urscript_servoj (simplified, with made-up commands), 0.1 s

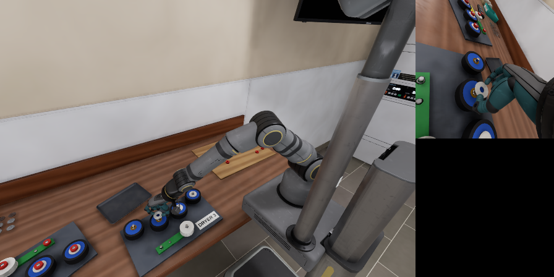R joints -74 43 -12 92 -20 11 39, 318 490 895, 0 0 -100, 69 73 0, 17, tips 14 18 91, 14 58 92, 5 37 53. Torso joints 586. Base. Camera -183 633 1540, 69 -51 -51, -58 -81 3
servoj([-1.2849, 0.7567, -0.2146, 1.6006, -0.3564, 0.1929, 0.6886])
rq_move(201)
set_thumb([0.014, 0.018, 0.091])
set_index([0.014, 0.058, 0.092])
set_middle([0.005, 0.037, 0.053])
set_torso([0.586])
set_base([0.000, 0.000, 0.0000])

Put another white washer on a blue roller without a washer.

servoj([-1.2931, 0.7753, -0.2245, 1.6005, -0.3560, 0.1759, 0.6976])
rq_move(250)
set_thumb([0.014, 0.024, 0.089])
set_index([0.015, 0.051, 0.090])
